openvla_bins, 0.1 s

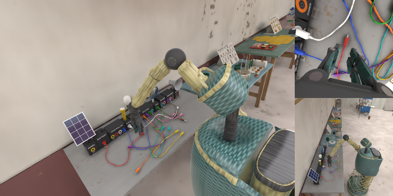R -66 259 1335, 14 84 53, 78 23 -58, 31. Base. Camera 976, -14 -84 -52

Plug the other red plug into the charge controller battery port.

128 128 128 128 128 128 70 128 128 128
